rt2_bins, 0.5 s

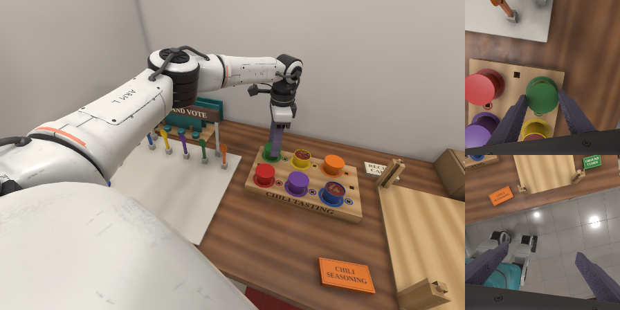R 297 -251 387, 0 0 -100, 0 -100 0, 128. L 617 312 84, 1 0 -100, 77 63 0, 59. Base. Head 43 42. Camera 128 55 528, 55 50 -67, 68 -74 0

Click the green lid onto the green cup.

0 128 128 128 128 128 128 0 128 128 133 128 128 128 158 128 128 128 128 128
